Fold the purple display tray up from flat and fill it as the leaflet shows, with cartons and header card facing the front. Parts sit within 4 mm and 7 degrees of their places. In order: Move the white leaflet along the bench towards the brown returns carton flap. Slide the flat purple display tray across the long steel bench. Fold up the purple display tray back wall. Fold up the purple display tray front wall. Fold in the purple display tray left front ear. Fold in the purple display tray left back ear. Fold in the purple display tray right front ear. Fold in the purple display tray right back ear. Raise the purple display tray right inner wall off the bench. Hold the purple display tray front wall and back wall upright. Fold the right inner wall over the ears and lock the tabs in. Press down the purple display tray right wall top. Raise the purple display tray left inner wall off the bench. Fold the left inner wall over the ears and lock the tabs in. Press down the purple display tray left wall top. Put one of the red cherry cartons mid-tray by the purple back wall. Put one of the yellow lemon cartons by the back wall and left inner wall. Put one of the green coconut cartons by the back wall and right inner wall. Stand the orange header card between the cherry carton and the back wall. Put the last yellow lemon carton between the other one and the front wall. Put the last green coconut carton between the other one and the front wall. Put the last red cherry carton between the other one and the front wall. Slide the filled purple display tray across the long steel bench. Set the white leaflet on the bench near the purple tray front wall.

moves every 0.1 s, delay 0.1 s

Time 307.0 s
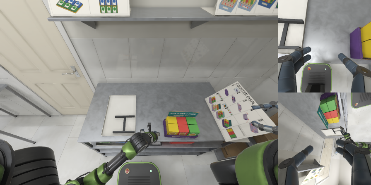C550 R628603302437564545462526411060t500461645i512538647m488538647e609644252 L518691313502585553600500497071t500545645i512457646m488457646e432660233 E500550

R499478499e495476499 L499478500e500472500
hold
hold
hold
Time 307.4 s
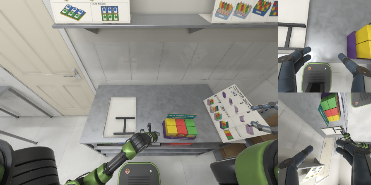C550 R628604302437564545462526411060t500461645i512538647m488538647e608644252 L518693313502585553600500497071t500545645i512457646m488457646e432660233 E500550

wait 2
B499497500
B497489500
B494477500
B492466500
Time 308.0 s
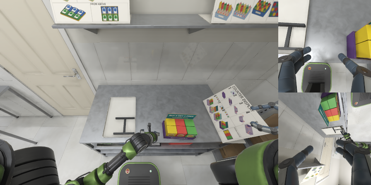C551 R629604301438564545462526411060t500461645i512538647m488538647e610644252 L519693313502585553600500497071t500545645i512457646m488457646e433659232 E500550

B489457499
R506502497500500501500 B487450499
B486445499
B485441500
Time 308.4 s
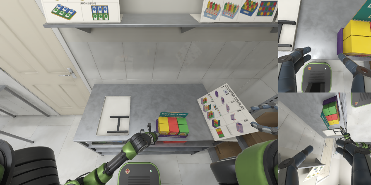C551 R629604301438564545462526411060t500461645i512538647m488538647e609644252 L519693312502585553600500497071t500545645i512457646m488457646e432659232 E500550

B485440500
B485441500
B486444499
R498498500 B486449499
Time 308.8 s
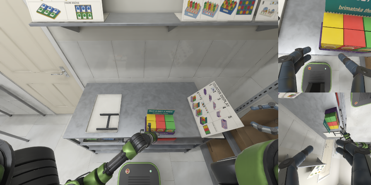C550 R628605301437563545462525411060t500461645i512538647m488538647e608644252 L518693313502585553600500497071t500545645i512457646m488457646e431659233 E500550

B488456499
L497500499500500500500 B491465500
B494474500
B496485500
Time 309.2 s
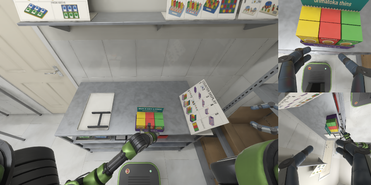C550 R628605302437563545462526411060t500461645i512538647m488538647e606644253 L517693313502585553600500497071t500545645i512457646m488457646e429659233 E500550

hold
L498499500
hold
hold
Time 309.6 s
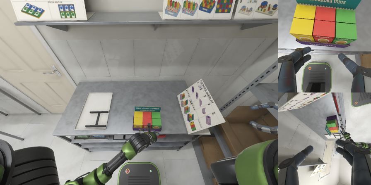C550 R627604302437563545462526411060t500461645i512538647m488538647e607644253 L517693313502585553600500497071t500545645i512457646m488457646e430659232 E500550

hold
hold
R500500498
hold
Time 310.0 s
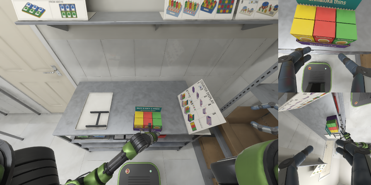C550 R629604302437563545462525411060t500461645i512538647m488538647e608644252 L519693313502585553600500497071t500545645i512457646m488457646e432659233 E500550

hold
hold
hold
hold
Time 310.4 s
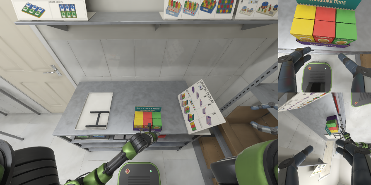C550 R628604301437563545462526411060t500461645i512538647m488538647e608644252 L518693313502585553600500497071t500545645i512457646m488457646e432659233 E500550

hold
L499509503t500507500i500493500m500493500
L497520508t500516500i500484500m500484500
L496533514t500518500i500481500m500481500
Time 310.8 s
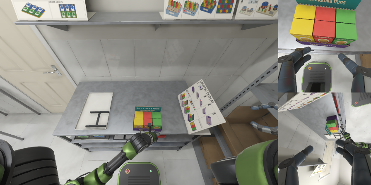C550 R628604301437563545462525411060t500461645i512538647m488538647e608644252 L518693313502585553600500497073t500546645i512456646m488456646e431659233 E500550

L496542517i500487500m500487500
L497548516
L498549513
L498544508
